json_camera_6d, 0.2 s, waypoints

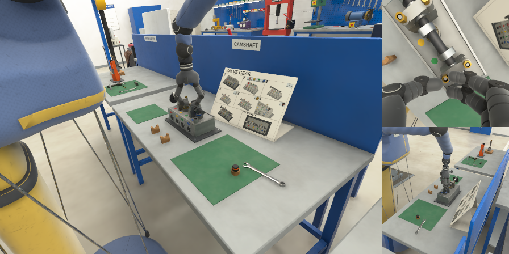R -2 -110 1023, 10 88 47, 99 -4 -13, 6, tips 0 -16 159, 15 14 161, -15 12 160. Camera 539, -10 -88 -47
{"arm": {"position": [-0.002, -0.110, 1.023], "rotation": [0.099, -0.482, 0.871, 0.990, -0.041, -0.134], "gripper": 0.006, "thumb": [0.000, -0.016, 0.159], "index": [0.015, 0.014, 0.161], "middle": [-0.015, 0.012, 0.160]}}

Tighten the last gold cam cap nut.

{"arm": {"position": [0.002, -0.110, 1.023], "rotation": [-0.330, -0.421, 0.845, 0.939, -0.239, 0.247], "gripper": 0.005, "thumb": [0.000, -0.017, 0.159], "index": [0.015, 0.014, 0.160], "middle": [-0.015, 0.007, 0.160]}}
